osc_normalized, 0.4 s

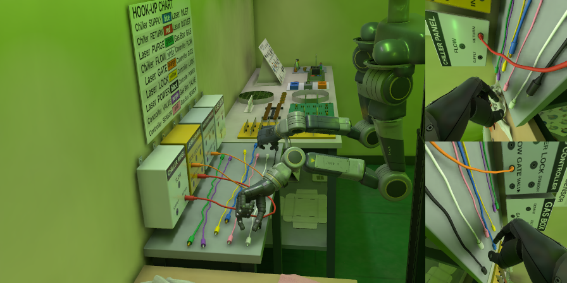R 469 -248 52, 6 -71 -71, 100 3 5, 9, tips 15 30 124, 15 64 125, 7 43 74, -10 40 66, -22 39 60. L 460 376 53, 3 71 -70, -100 -1 -6, 9, tips 15 -30 125, 15 -64 126, 6 -43 74, -10 -40 66, -22 -39 59. Base. Camera 266 1499 730, 23 -91 -34, -97 -21 -8

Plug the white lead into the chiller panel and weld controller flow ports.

[0.002, 0.002, -0.206, 0.000, 0.000, 0.000, 0.82, 0.000, 0.000, 0.000, 0.000, 0.000, 0.000, 0.000, 0.000, 0.000, 0.000, 0.000, 0.000, 0.000, 0.000, 0.000, 0.006, -0.004, -0.206, 0.000, 0.000, 0.000, 0.81, 0.000, 0.000, 0.000, 0.000, 0.000, 0.000, 0.000, 0.000, 0.000, 0.000, 0.000, 0.000, 0.000, 0.000, 0.000, 0.000, 0.000, 0.000]
